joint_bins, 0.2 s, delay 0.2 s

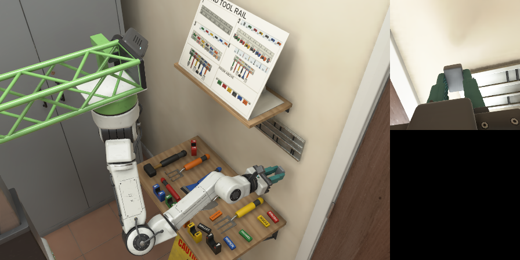R joints -61 -38 73 123 20 -28 -159, 800 -282 353, 98 -6 -18, 8 99 8, 27. Torso joints 594. Base. Camera 54 -841 1375, 41 61 -68, 83 -56 0

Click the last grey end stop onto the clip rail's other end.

109 134 143 112 107 147 139 0 128 128 128 128
